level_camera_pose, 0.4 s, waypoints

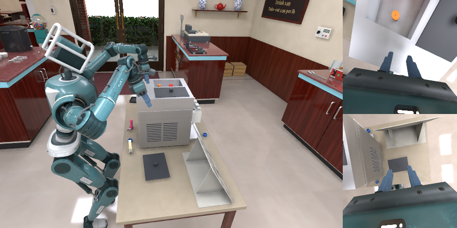R -95 446 841, 41 91 9, 24 -1 -97, 39. L -150 505 1264, 13 99 3, 34 -1 -94, 37. Base. Camera 944, 2 52 86, 100 -3 0
R476611460541591509524499403039 L463626566513599503534499406037 B500500500

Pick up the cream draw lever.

R476612460541591510523500403039 L463626566513599504534499406038 B470508553
